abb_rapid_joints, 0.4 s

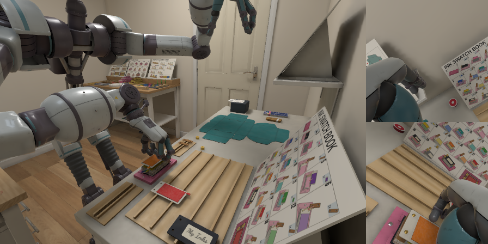R joints 79 40 -89 133 21 -95 90, 506 -32 47, -2 -3 -100, 100 -1 -2, 27, tips 24 25 134, 25 91 135, 8 54 85. L joints 103 53 -46 118 68 -105 51, 660 240 496, 0 0 -100, -100 0 0, 119, tips 22 14 152, 30 -130 154, 6 -130 154. Torso joints 483. Base. Camera 906 -455 412, -51 78 -36, 84 54 -2
T_ROB_R: MoveAbsJ [79.1,39.7,-89.4,133.3,20.9,-95.1,90.2], vmax, fine, tool0;
T_ROB_R: g_MoveTo 26.7;
T_ROB_R: Set_thumb [24.4,25.3,133.9];
T_ROB_R: Set_index [25.1,90.6,135.5];
T_ROB_R: Set_middle [8.3,54.3,84.5];
T_ROB_L: MoveAbsJ [102.5,52.5,-45.6,117.6,67.8,-105.1,51.3], vmax, fine, tool0;
T_ROB_L: g_MoveTo 119.0;
T_ROB_L: Set_thumb [21.5,13.6,151.9];
T_ROB_L: Set_index [29.9,-129.7,153.6];
T_ROB_L: Set_middle [5.8,-130.2,154.5];
Set_torso [482.7];
Set_base [0.0,0.0,0.0];

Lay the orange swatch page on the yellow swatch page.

T_ROB_R: MoveAbsJ [78.6,39.9,-89.4,133.3,20.1,-94.6,90.9], vmax, fine, tool0;
T_ROB_R: g_MoveTo 11.8;
T_ROB_R: Set_thumb [25.0,29.3,133.0];
T_ROB_R: Set_index [25.6,86.8,134.4];
T_ROB_R: Set_middle [8.3,54.3,84.4];
Set_base [0.1,0.2,0.0];
